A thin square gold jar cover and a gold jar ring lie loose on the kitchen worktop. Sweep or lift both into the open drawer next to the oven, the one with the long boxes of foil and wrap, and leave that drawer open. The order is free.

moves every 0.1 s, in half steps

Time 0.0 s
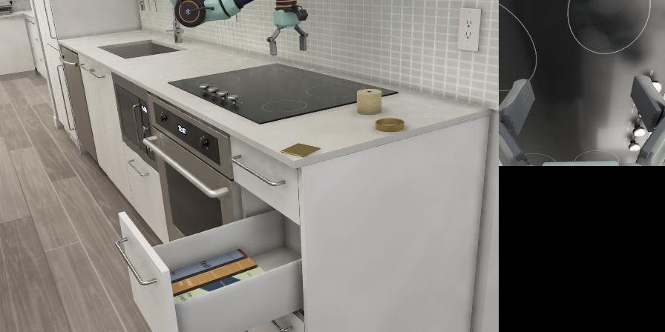C521 R527571666500600500412500453096e455534680

hold
B505499495
B518496482
B534493466
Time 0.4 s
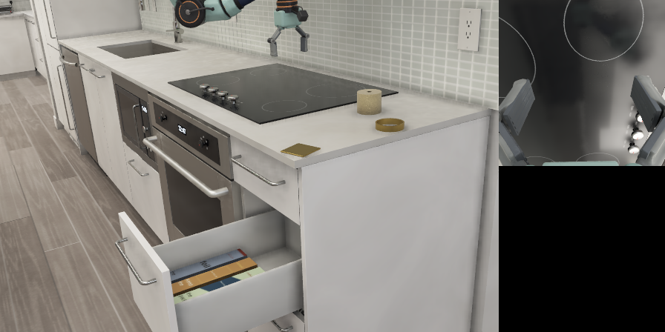C521 R528571658500600500410500456096e456534676

B545490455
B547490453
B541491458
B528494471
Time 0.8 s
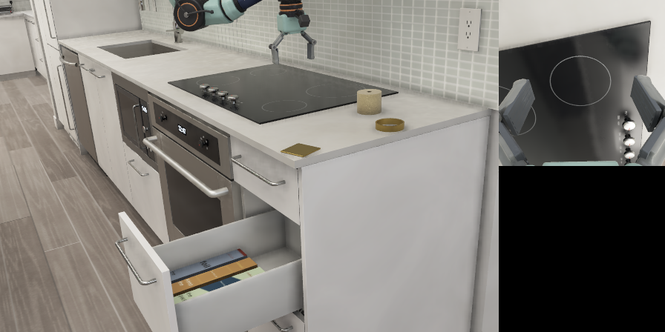C521 R528571626500600500406500467096e459534652

B511497489
hold
hold
hold
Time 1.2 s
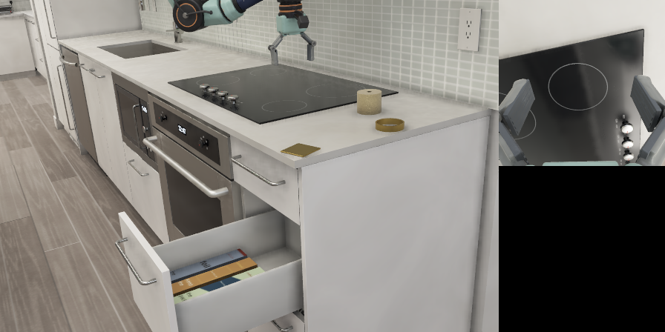C521 R528571622500600500405500469096e459534648

hold
hold
R501500496
R499498477500496500500
R497494454500490500496
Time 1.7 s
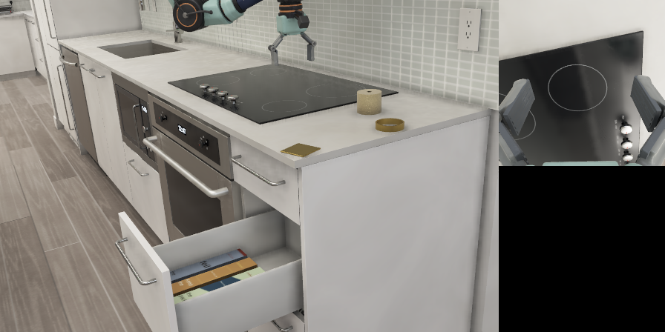C521 R527570620500600500405500468096e459534647

R496492430498486501500
R496490413497484499494
R495488405497482499500
R495488403497480499500
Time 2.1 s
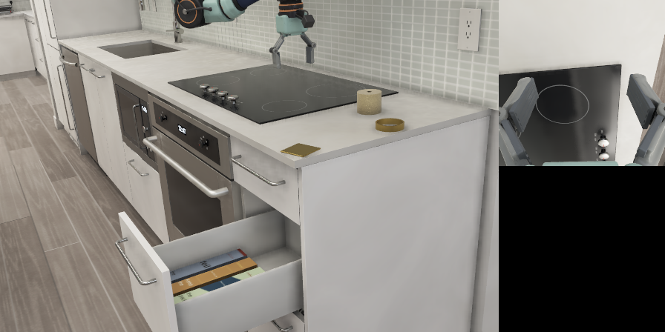C521 R527569602500600499410500457090e462530639

R495488405497482499500
R495488403497482499500
R495488405497482499500
R495488405497480499497
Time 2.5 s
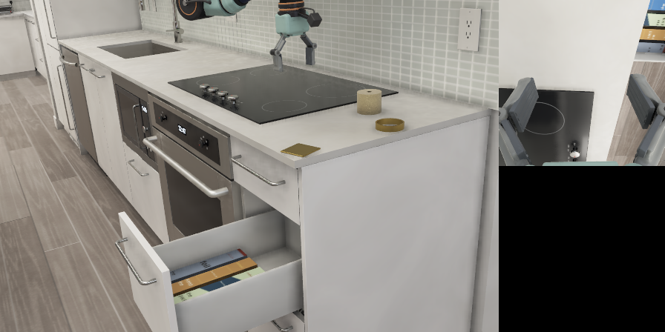C521 R526566581501600499417501444090e466524628

R495488405497482499500
R495488405496482499500
R495488405496482499500
R497488410497482499500
